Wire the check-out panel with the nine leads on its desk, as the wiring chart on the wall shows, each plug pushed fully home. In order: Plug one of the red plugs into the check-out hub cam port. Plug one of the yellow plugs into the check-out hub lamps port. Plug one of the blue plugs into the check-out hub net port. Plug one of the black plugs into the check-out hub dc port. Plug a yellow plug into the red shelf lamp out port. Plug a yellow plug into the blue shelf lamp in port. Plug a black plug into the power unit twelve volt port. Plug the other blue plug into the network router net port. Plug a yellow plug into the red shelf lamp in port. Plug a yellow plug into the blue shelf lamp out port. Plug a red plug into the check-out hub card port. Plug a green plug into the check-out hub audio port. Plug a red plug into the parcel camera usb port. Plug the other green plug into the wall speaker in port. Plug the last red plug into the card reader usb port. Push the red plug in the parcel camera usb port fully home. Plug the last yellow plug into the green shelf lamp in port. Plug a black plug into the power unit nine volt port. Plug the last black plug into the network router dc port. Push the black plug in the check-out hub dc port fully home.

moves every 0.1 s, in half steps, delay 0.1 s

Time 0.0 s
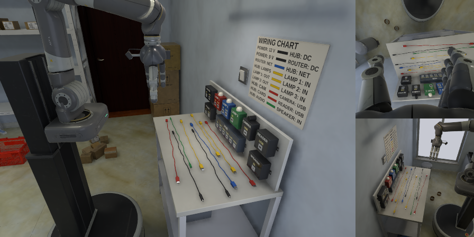C526 R478563444500600500495500600152t500408676i530590678m500590678r470590678e381478460

hold
Ri500503499r500503499
Ri500513494r500513494
Ri500520490r500520490
Ri500528483r500528483
Ri500522485r500522485
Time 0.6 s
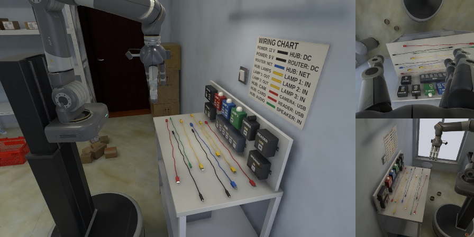C526 R478563445500600500495500600152t500408676i530606671m500590678r470606671e381478460

Ri500512491r500512491
Ri500506495r500506495
Ri500503497r500503497
Rt500501500m500499500
R503506506t500509500m500491500
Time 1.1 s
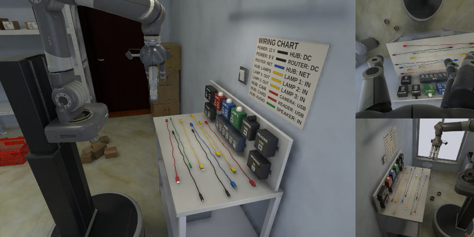C526 R478563445500600500495500600152t500407676i530623658m500590678r470623658e381478460

R508514517500498498500t500512500m500488500
R518526534501494494500t500511499m500489499
R524536547501490492500t500509499m500490499
R529544557503490492500t500508500m500489500
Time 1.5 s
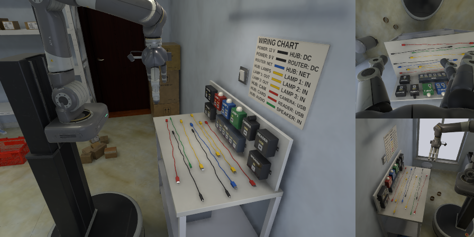C526 R480566448502600500493500600136t500418676i530621660m500578678r470621660e382478460

R532548563503490490500t500507500m500488500
R534550564503488488500t500507500m500488500
R532552565505488487500t500507500m500488500
R534552566505488489500t500507500m500488500
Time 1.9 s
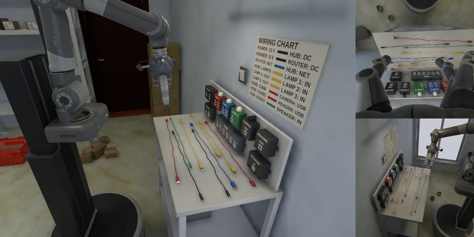C526 R487576462508600502485499599114t500427676i530621660m500564678r470621660e387478461

R534550566505488489500t500508500m500488500
R534550566505488487500t500509500m500488498
R532550565505488487500t500509499m500488492
R532550565507488489500t500510500m500488487
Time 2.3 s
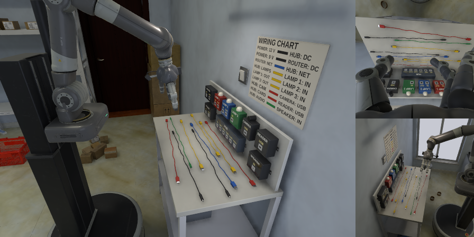C526 R495588476515599506476498597091t500435676i530621660m500550678r470621660e394479462

R534550564507488489500t500510500m500488485
R534550564506490487500t500510500m500489490
R532550567505490487500t500509498m500489495
R532550565505488489500t500511491m500491499
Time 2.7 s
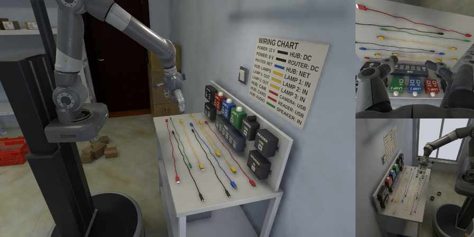C526 R502599491522597511468496595064t500446676i530621660m500533662r470621660e404481465

R534552566507488489500t500512486m500494499
R534552564507488489500t500512484m500494499
R534550564505488487500t500511489
R534550566505488487500t500509494
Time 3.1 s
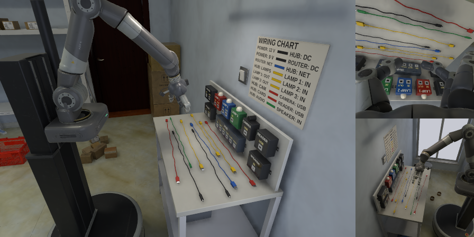C526 R510610505527595516460496592040t500461663i530621660m500524660r470621660e416485469

R534550566507488489500t500507499m500499500
R534550564507488489500t500505500
R534550564507488489500t500506501
R532548561507490491500t500503500i500503497m500498499r500503497
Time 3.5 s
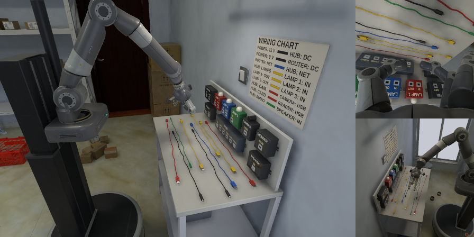C526 R517622519532592522452496588028t500470657i530621660m500522660r470621660e428492473

R529542553507492491500t500505499i500501499m500494498r500501499
R523530542507492493500t500501500i500503497m500498500r500503497
R513520527503494496500t500503499i500502498m500496499r500502498
R510510515502496496500t500501501i500505496m500504502r500505496
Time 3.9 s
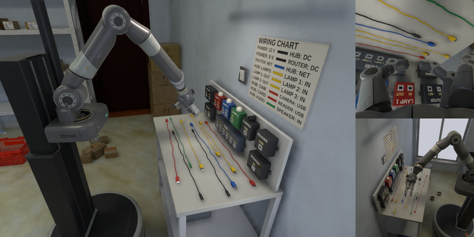C526 R523631531535589528446495584020t500475657i530620661m500518659r470620661e439499476

R505506509
Rm500504501
Ri500504496r500504496
hold
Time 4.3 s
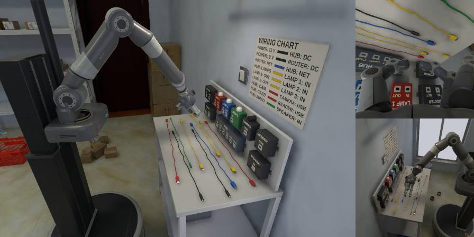C526 R525633534536588529444495583022t500476658i530622659m500521660r470622659e440501477

R500500500
Ri500504496r500504496
R500500496502504500500i500503497r500503497
R499500492500508502500
R498502484499514506500
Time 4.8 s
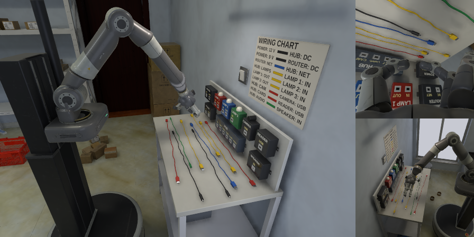C526 R525633533537588530445495583023t500476658i530621660m500522660r470621660e440501477

R497504478499520508500
R497506472499526510500i500503497r500503497
R494506466499530512500
R496506464498532514500
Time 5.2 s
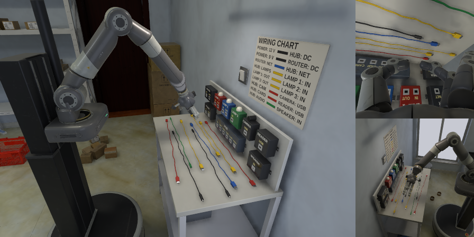C526 R524634529535590524459492591023t500476658i530620661m500522660r470620661e438500480

R496506464498534514500i500503497r500503497
R496506464499534512500
R496506464499534512500i500503497r500503497e491502527
R496506464499534510500i500503497r500503497
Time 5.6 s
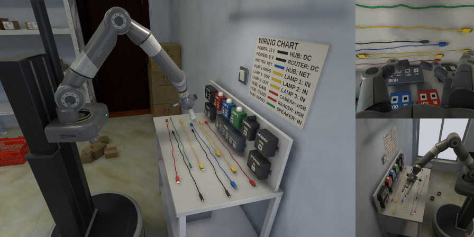C526 R523635520531594515484489598023t500476658i530619662m500522660r470619662e436500485

R496508466499534510500i500503497r500506494
R496508464501534510500i500503497
R496506464501534510500
R496506464501534510500i500505496
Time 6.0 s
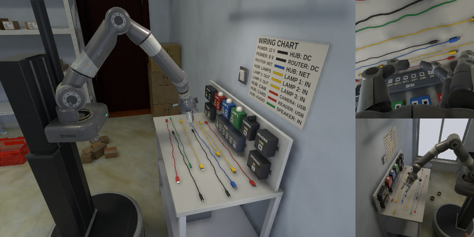C526 R522637512526596509511488599023t500476658i530616664m500522660r470618663e436501489

R496506464501534510500i500506495
R496508464499534510500
R496508464499534508500i500505496
R496506464501534508500i500505496
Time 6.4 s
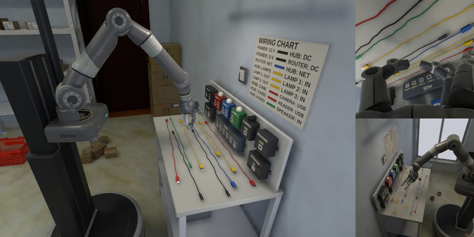C526 R521638504521598503538489592023t500476658i530619662m500522660r470619662e436502491

R496506464501534510500i500505496
R498506464501534510500i500503497
R496508466501534510500
R496506464501534510500
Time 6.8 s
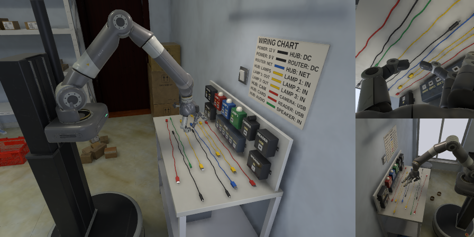C526 R520640496514599500561492579023t500476658i530623658m500522660r470619662e438504492

R495506462501534508500
R497506462503534508500e511510505
R496508464503534506500e510510503
R495508462502534504500e509506495
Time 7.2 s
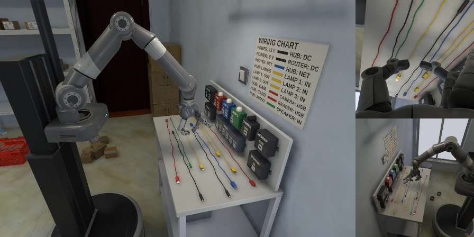C526 R519641488507600498580495560023t500476658i530624657m500522660r470619662e440506493

R495506460504536503500e509504491
R495506462504534503500
R496508464504534502500
R503522473504526502500
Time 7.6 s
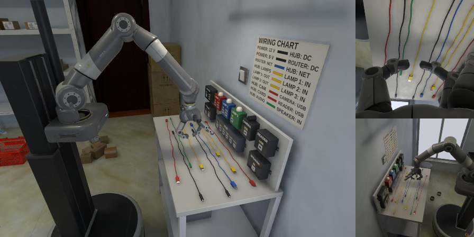C526 R518643480504600500593496536023t500476658i530624657m500522660r470619662e442507492

R512538486502516502500
R516542496
R512530503500502500500
R506516501
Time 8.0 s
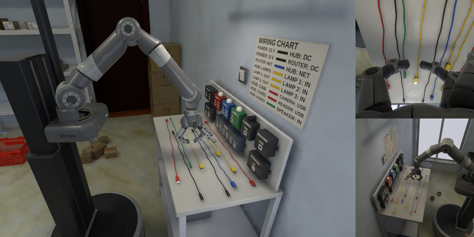C526 R519650476503600501597497522023t500476658i530624657m500522660r470619662e448512491

R504508500
R502504500
hold
hold
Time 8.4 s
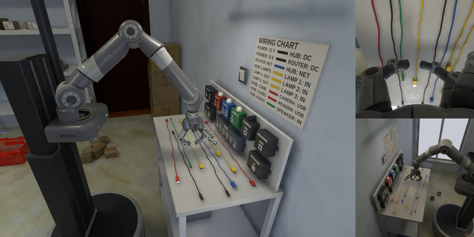C526 R521652477503600501597497522023t500476658i530624657m500522660r470619662e449514491

R500500500
Rr500505496
Ri500487510r500499501
Rr500491507
Ri500487510r500488509
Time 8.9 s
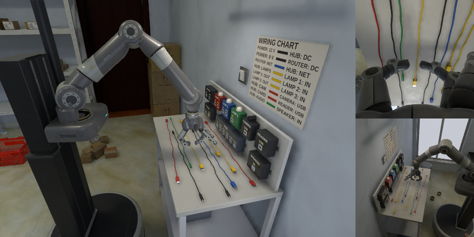C526 R521652477503600501597497522023t500476658i530622659m500522660r470620661e449514491

Ri500486509
Ri500486508r500494504
Ri500488507r500496503
Ri500491504r500496502
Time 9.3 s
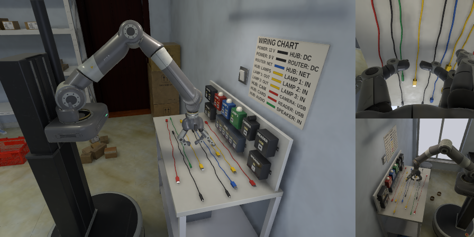C526 R521652477503600501597497522023t500476658i530604672m500522660r470608670e449514491

Rr500498501
Ri500497501r500503498
Rr500506496
hold
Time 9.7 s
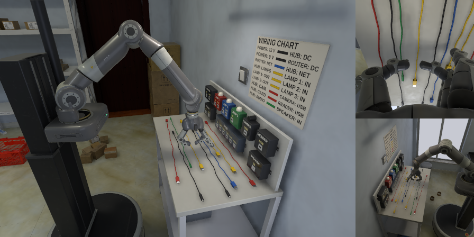C526 R521652477503600501597497522023t500476658i530595676m500522660r470602674e449514491

Rr500506496
hold
R506504501
R517512504
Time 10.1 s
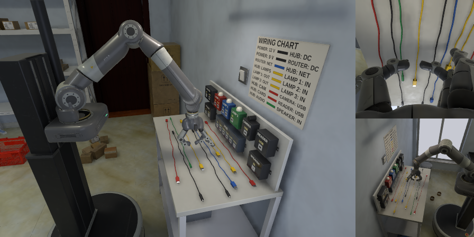C526 R521652477503600501597497522023t500476658i530595676m500522660r470606672e449514491

R531522508r500503498
R544528511
R537530510
R525528507500500498500r500502499
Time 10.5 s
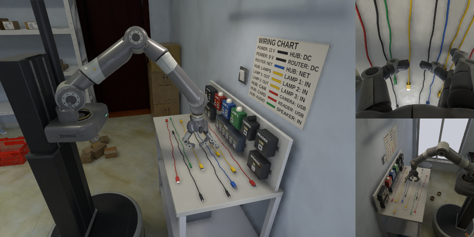C526 R528657479503600501598497522023t500476658i530595676m500522660r470607671e454520492

R512528503
R504528500r500501500
R490520497r500498501
R471510493i500499501
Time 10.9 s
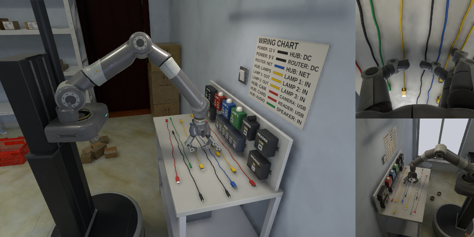C526 R530663479504600501597496522023t500476658i530596675m500522660r470609670e458526492

R459506491i500495503r500501499
R454504489i500489505r500506496e484482504
R454502489i500486506r500506496
R455500491
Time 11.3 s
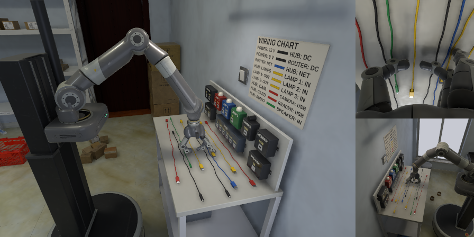C526 R522664477505600501597495522023t500476658i530599675m500522660r470606672e455522491

R467486494
R490468497r500504497
R502452500
R504446500
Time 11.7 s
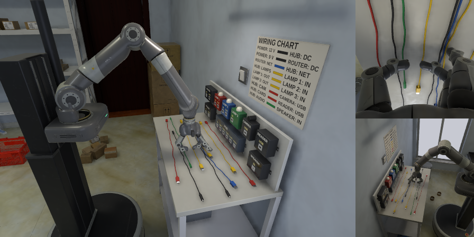C526 R518659476505600501597495522023t500476658i530587679m500522660r470606671e451516490

R502454500
R500470500
R500482502
R500490500
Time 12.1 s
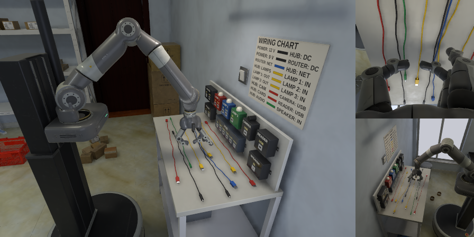C526 R518650476504600501597496522023t500476658i530586680m500522660r470606672e447512490

R500494500
hold
hold
Rt500499500i500507497m500501500r500509494
R503498506498494500500t500491500i500530484m500509500r500516488
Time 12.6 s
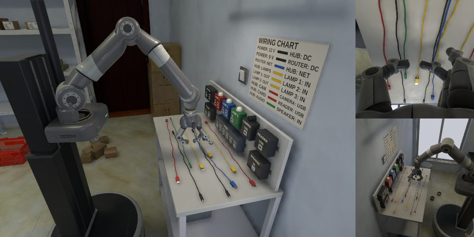C526 R518649476504600501597496522023t500476658i530586680m500522660r470606672e446511491

R506494515498488498500t500489500m500511500
R510492529496482498500r500509493
R513488537494478497500i500515488r500505496
R515486544494472497500r500504496
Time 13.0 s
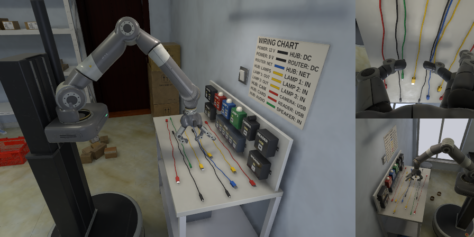C526 R519648480504600499595496530041t500467658i530614665m500531660r470620661e446511492

R516482550494466497500t500499500
R516484552491466495500r500504496
R519484554493466495500
R514488553493466495500e489502526
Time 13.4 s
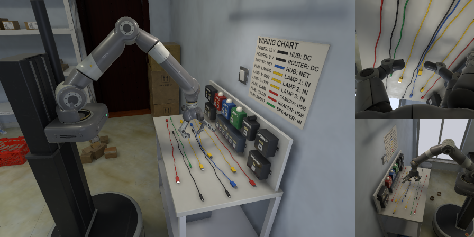C526 R523645490508600495585495552045t500465658i530624657m500533660r470620661e443511497

R512492551495464493500e487500524
R510496551495464493500e490500515
R510498549497466490500e491498509
R510500551499466490500
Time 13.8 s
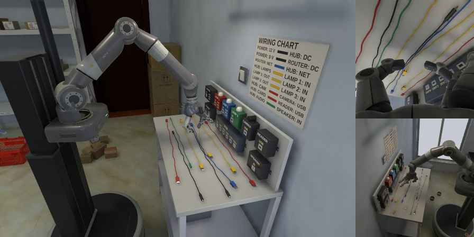C526 R526643502514599494567495574045t500465658i530624657m500533660r470621660e441511501

R508500551499466490500
R508500549497466490500
R508500549497466490500
R508500551499466490500
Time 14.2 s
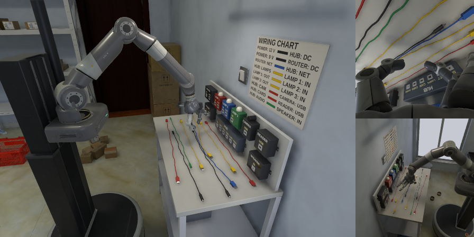C526 R528643513523597497545492589045t500465658i530624657m500533660r470621660e439511503

R510500549499466490500
R510500549499466490500
R510500549497466492500
R508498549497466492500
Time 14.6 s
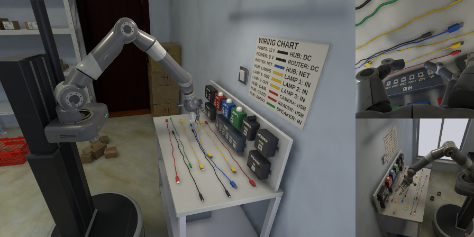C526 R531643525530596502520492598045t500465658i530624657m500533660r470621660e439511503

R508500551499466490500
R508500549499466490500
R510500549499466490500
R514500551499464490500
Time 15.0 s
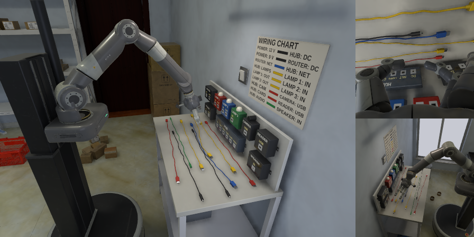C526 R533643536534594508493494600045t500465658i530624657m500533660r470621660e440512503

R518500550501464492500
R524500551503466492500
R533498554503466492500
R537500556505466491500
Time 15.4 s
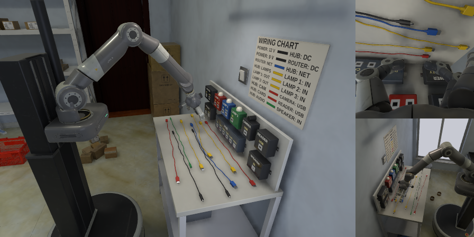C526 R537643547537591518466495594045t500465658i530624657m500533660r470621660e445515501

R539500556507466491500
R541500553507466493500
R539502552505468493500
R531518539505476493500
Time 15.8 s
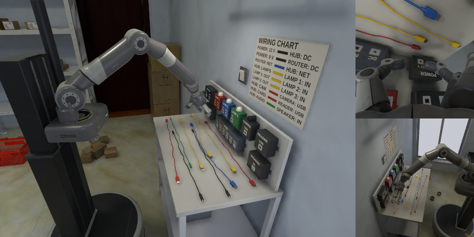C526 R545643560536588530443496582045t500465658i530624657m500533660r470621660e454523495

R521532526503484496500
R513532510e518532500
R504524503502498500500e508518503
R500514500
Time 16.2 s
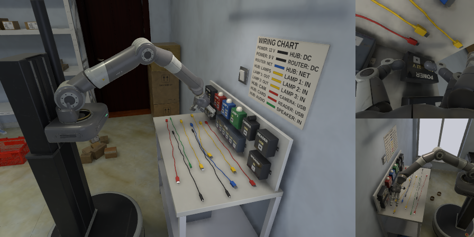C526 R551648567534587536432496573045t500465658i530624657m500533660r470621660e461532494

R500508498
R502504500
hold
hold
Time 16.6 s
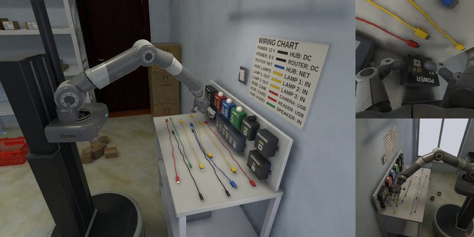C526 R551650567534587537432496573045t500465658i530624657m500533660r470621660e462534494

hold
R498512500
R498528500
R500544498
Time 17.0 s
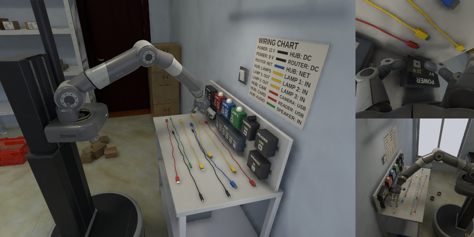C526 R551652567534587537432496573045t500465658i530624657m500533660r470621660e462535494

R500552498502502500500
R500546498
R498534500
R500524500
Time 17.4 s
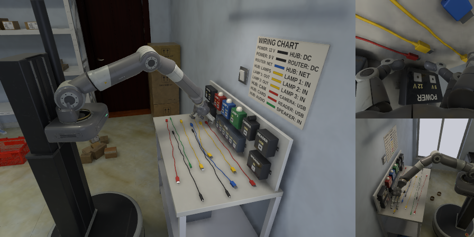C526 R551662567534586537433495574045t500465658i530624657m500533660r470621660e464541495

R500520500
R500514500i500498502
R498512498i500498502
Ri500498502
